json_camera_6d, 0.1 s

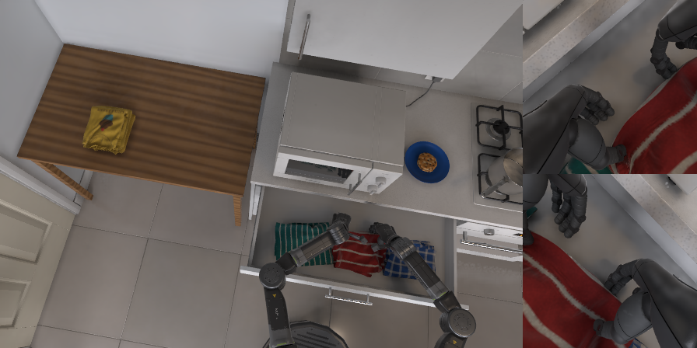R 499 283 1669, -12 45 88, -10 -89 44, 48, tips 15 15 124, 23 78 125, 7 78 125, -10 40 66, -22 39 59. L 360 245 1674, 6 49 87, -37 82 -44, 47, tips 15 -15 124, 21 -78 126, 4 -77 126, -13 -78 122, -28 -80 109. Base. Camera 2441, 5 -34 -94
{"right": {"position": [0.499, 0.283, 1.669], "rotation": [-0.988, 0.033, -0.150, -0.097, -0.892, 0.441], "gripper": 0.048, "thumb": [0.015, 0.015, 0.124], "index": [0.023, 0.078, 0.125], "middle": [0.007, 0.078, 0.125], "ring": [-0.010, 0.040, 0.066], "little": [-0.022, 0.039, 0.059]}, "left": {"position": [0.360, 0.245, 1.674], "rotation": [0.928, 0.291, -0.233, -0.367, 0.820, -0.438], "gripper": 0.047, "thumb": [0.015, -0.015, 0.124], "index": [0.021, -0.078, 0.126], "middle": [0.004, -0.077, 0.126], "ring": [-0.013, -0.078, 0.122], "little": [-0.028, -0.080, 0.109]}, "base": [0.000, 0.000, 0.000]}

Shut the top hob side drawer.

{"right": {"position": [0.500, 0.281, 1.670], "rotation": [-0.988, 0.035, -0.148, -0.096, -0.897, 0.431], "gripper": 0.047, "thumb": [0.015, 0.016, 0.124], "index": [0.023, 0.079, 0.125], "middle": [0.007, 0.079, 0.125], "ring": [-0.010, 0.040, 0.066], "little": [-0.021, 0.039, 0.059]}, "left": {"position": [0.361, 0.243, 1.674], "rotation": [0.927, 0.294, -0.231, -0.368, 0.825, -0.428], "gripper": 0.048, "thumb": [0.015, -0.015, 0.124], "index": [0.021, -0.078, 0.126], "middle": [0.004, -0.078, 0.126], "ring": [-0.013, -0.079, 0.122], "little": [-0.028, -0.080, 0.109]}, "base": [0.000, 0.000, 0.000]}
